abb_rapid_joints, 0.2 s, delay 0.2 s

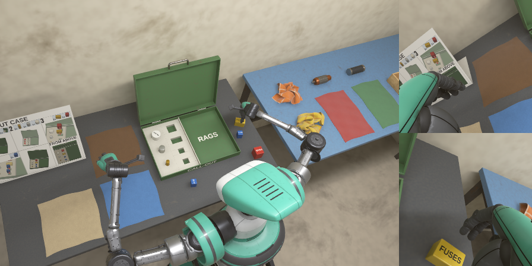R joints 84 73 -79 103 -129 77 -107, 548 -410 83, -1 0 -100, 77 -63 -1, 52, tips 15 13 124, 24 80 126, 6 80 125, -10 40 66, -21 39 60. L joints 100 82 -62 110 83 -85 28, 481 363 284, 0 -1 -100, -100 0 0, 96, tips 15 12 123, 21 -106 124, 4 -106 125, -13 -107 122, -28 -104 102. Torso joints 238. Base. Camera -191 549 1637, 41 -37 -83, -53 -84 12
T_ROB_R: MoveAbsJ [84.2,72.9,-78.7,102.7,-128.8,77.2,-107.0], vmax, fine, tool0;
T_ROB_R: g_MoveTo 51.9;
T_ROB_R: Set_thumb [14.7,13.2,124.3];
T_ROB_R: Set_index [23.7,80.2,125.6];
T_ROB_R: Set_middle [6.4,80.0,125.2];
T_ROB_R: Set_ring [-9.6,40.0,65.6];
T_ROB_R: Set_little [-21.4,39.1,59.6];
T_ROB_L: MoveAbsJ [99.5,81.6,-62.2,110.2,83.4,-84.9,28.1], vmax, fine, tool0;
T_ROB_L: g_MoveTo 96.0;
T_ROB_L: Set_thumb [15.1,12.0,123.1];
T_ROB_L: Set_index [21.1,-105.7,124.2];
T_ROB_L: Set_middle [4.0,-106.2,125.3];
T_ROB_L: Set_ring [-12.5,-106.9,121.5];
T_ROB_L: Set_little [-28.1,-104.4,102.2];
Set_torso [237.8];
Set_base [0.0,0.0,0.0];

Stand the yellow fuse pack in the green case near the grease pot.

T_ROB_R: MoveAbsJ [82.9,72.5,-79.4,102.3,-130.0,76.0,-105.5], vmax, fine, tool0;
T_ROB_R: g_MoveTo 50.4;
T_ROB_R: Set_thumb [14.8,13.6,124.3];
T_ROB_R: Set_index [23.6,79.6,125.6];
T_ROB_R: Set_middle [6.4,79.0,125.2];
T_ROB_R: Set_ring [-9.6,40.1,65.4];
T_ROB_R: Set_little [-21.1,39.2,58.9];
Set_base [-0.1,0.2,0.0];
